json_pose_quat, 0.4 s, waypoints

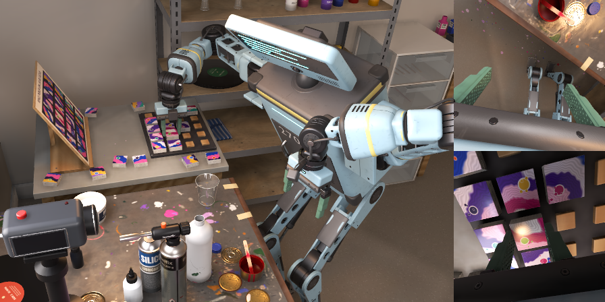R 309 -463 43, 0 -1 -100, -94 34 0, 45. L 324 218 212, 0 -2 -100, 0 -100 2, 110. Base. Camera 1082 816 1026, -52 -63 -58, -80 60 5
{"right": {"position": [0.309, -0.463, 0.043], "rotation": [0.003, 0.573, -0.820, 0.002], "gripper": 0.045}, "left": {"position": [0.324, 0.218, 0.212], "rotation": [0.008, 1.000, 0.000, -0.001], "gripper": 0.110}, "base": [0.000, 0.000, 0.000]}

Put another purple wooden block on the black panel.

{"right": {"position": [0.309, -0.463, 0.034], "gripper": 0.033}}
